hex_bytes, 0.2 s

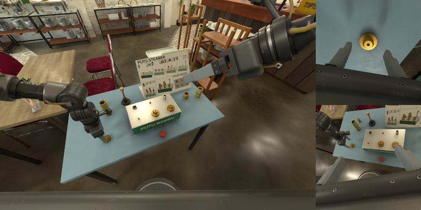R 115 167 256, -58 68 44, 71 16 69, 110. L -306 575 275, 0 100 0, 52 0 -86, 70. Base. Camera 648, 0 76 65, 100 0 0

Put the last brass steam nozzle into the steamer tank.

8008008008008008000007F37FF8B17FF7FE7155D3800800800
